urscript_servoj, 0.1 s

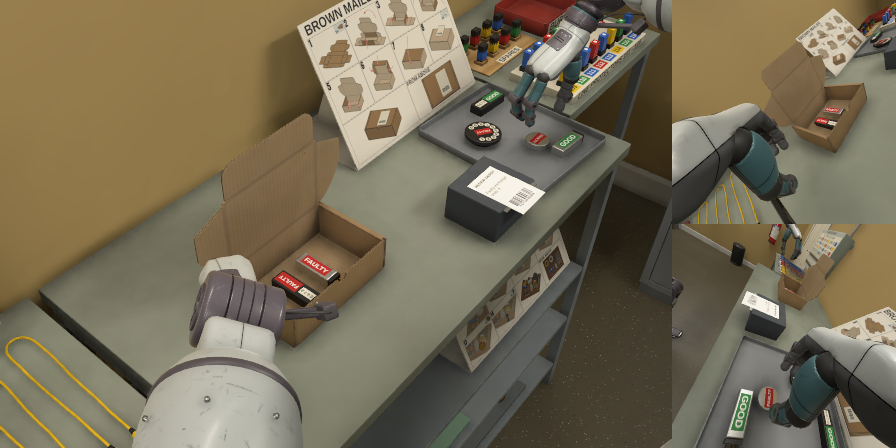R joints 90 77 -77 80 124 -68 -78, 650 -562 91, 0 1 -100, 33 94 1, 61, tips 21 17 153, 29 99 155, 6 98 154. L joints 95 72 -81 122 59 -42 30, 671 249 156, 15 -9 -98, -85 49 -17, 47, tips 22 -24 153, 30 -92 154, 6 -92 155. Torso joints 467. Base. Camera 141 670 952, 48 -56 -68, -76 -65 0
servoj([1.5719, 1.3400, -1.3370, 1.4038, 2.1578, -1.1809, -1.3673]) # right
rq_move(124) # right
set_thumb([0.021, 0.017, 0.153]) # right
set_index([0.029, 0.099, 0.155]) # right
set_middle([0.006, 0.098, 0.154]) # right
servoj([1.6656, 1.2567, -1.4164, 2.1222, 1.0290, -0.7305, 0.5179]) # left
rq_move(155) # left
set_thumb([0.022, -0.024, 0.153]) # left
set_index([0.030, -0.092, 0.154]) # left
set_middle([0.006, -0.092, 0.155]) # left
set_torso([0.467])
set_base([0.000, 0.000, 0.0000])

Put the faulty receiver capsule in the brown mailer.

servoj([1.5638, 1.3365, -1.3380, 1.3999, 2.1579, -1.1741, -1.3730]) # right
rq_move(123) # right
set_thumb([0.021, 0.016, 0.153]) # right
set_middle([0.006, 0.099, 0.154]) # right
set_index([0.030, -0.091, 0.154]) # left
set_middle([0.006, -0.091, 0.155]) # left
